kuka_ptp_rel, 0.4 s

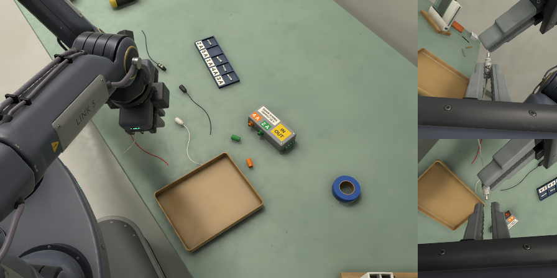R joints -55 15 -17 109 -18 55 78, 377 -19 1070, 24 11 -96, 49 84 22, 10. L joints 23 33 18 129 75 63 56, 356 12 1039, 7 -100 -2, -82 -7 57, 10. Torso joints 512. Camera 275 -428 1691, 22 45 -87, 86 -50 -4

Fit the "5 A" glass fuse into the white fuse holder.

R: PTP_REL {A1 0.39, A2 -0.18, A3 -0.12, A4 -0.61, A5 0.14, A6 0.58, A7 -0.76}
L: GRIP(0.1)
